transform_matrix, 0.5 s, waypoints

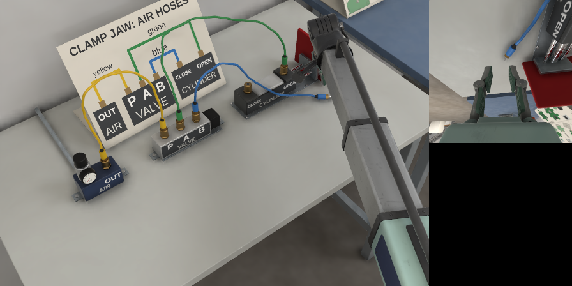R 470 -802 82, -12 -27 -96, 83 -56 5, 32. Base. Camera 275 304 1097, 30 -58 -76, -91 -42 -3
matrix: 0.549 0.827 -0.123 0.470 0.783 -0.560 -0.269 -0.802 -0.292 0.051 -0.955 0.082; gripper: 0.032
base: 0.000 0.000 0.000

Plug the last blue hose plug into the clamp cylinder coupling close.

matrix: 0.840 0.499 -0.215 0.492 0.461 -0.864 -0.203 -0.827 -0.287 0.072 -0.955 0.058
